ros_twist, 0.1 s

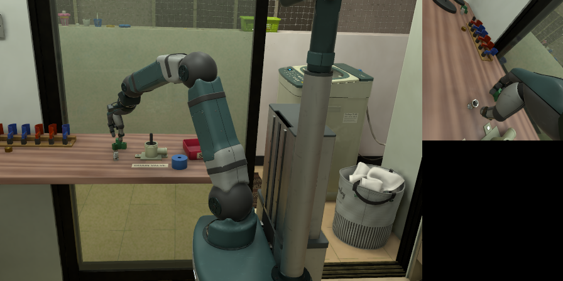R 406 -491 96, -1 0 -100, 56 -83 0, 22, tips 15 21 124, 15 73 126, 7 44 74. Base. Camera 218 878 622, -11 -92 -37, -99 10 4

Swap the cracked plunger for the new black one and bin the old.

twist: {linear: {x: 0.016, y: 0.005, z: -0.090}, angular: {x: 0.00, y: 0.00, z: 0.00}}
gripper: {position: 0.022}
thumb: {thumb_x: 0.000, thumb_y: 0.000, thumb_z: 0.000}
index: {index_x: 0.000, index_y: 0.000, index_z: 0.000}
middle: {middle_x: 0.000, middle_y: 0.000, middle_z: 0.000}
cmd_vel: {linear: {x: 0.000, y: 0.000}, angular: {z: 0.00}}
